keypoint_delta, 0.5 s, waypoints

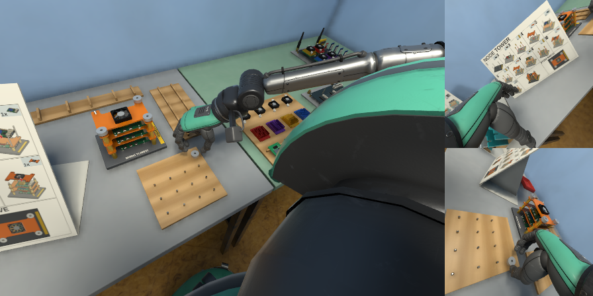R -31 434 345, -2 100 1, -99 -3 14, 31, tips 15 24 124, 23 70 125, 6 70 125, -10 40 66, -22 39 60. L -494 269 -116, 0 100 0, 29 0 -96, 96, tips 15 12 123, 21 -106 124, 4 -106 125, -13 -107 122, -28 -104 102. Base. Head -46 46. Camera 483, 7 78 62, 100 -9 0

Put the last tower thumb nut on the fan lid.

R501526503496500497505501495t500500500i500500500m500500500r500500500l501500499 L500500500
